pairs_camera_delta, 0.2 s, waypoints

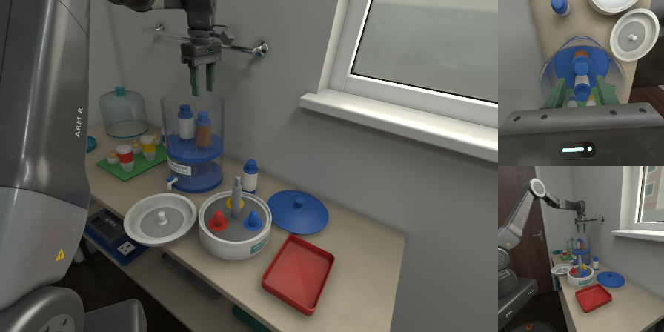R -131 -220 716, -8 83 55, -53 44 -73, 50. Base. Camera 1297, 8 -83 -55

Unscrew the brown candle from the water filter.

position x=+1 y=+4 z=+9 rotation rx=-0.3 ry=+2.9 rz=+1.9 | base forward=+0 left=+0 turn_left=+0.0
